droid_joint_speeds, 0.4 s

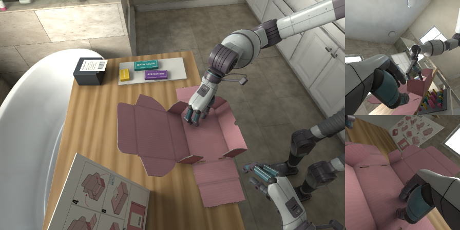R joints 58 32 -42 103 43 -70 10, 735 -71 24, 2 3 -100, 82 57 3, 26, tips 21 35 153, 30 81 155, 6 81 154. L joints 30 52 -21 102 142 -44 -91, 631 204 82, 32 -73 -60, -24 55 -80, 27, tips 21 -34 154, 30 -81 155, 6 -82 154. Torso joints 494. Base. Camera 897 404 723, -7 -59 -81, -99 14 -2

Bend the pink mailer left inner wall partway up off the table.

[0.00, 0.00, 0.00, 0.00, 0.00, 0.00, 0.00, 0.76, 0.001, -0.001, -0.002, 0.000, 0.000, 0.000, 0.000, 0.000, 0.000, -0.03, -0.17, -0.01, -0.33, 0.00, -0.22, -0.26, 0.77, 0.000, 0.000, 0.000, 0.000, 0.000, 0.000, 0.000, 0.000, 0.000, 0.000, 0.000, 0.000, 0.000]
